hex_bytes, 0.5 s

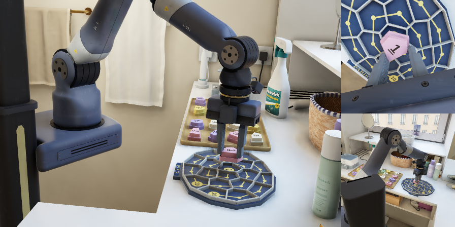R 150 348 866, 0 100 0, 89 0 -46, 35. Base. Camera 414, 1 29 96, 100 -4 0

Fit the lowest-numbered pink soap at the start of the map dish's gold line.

80C7F47FD800800800B8B800800800
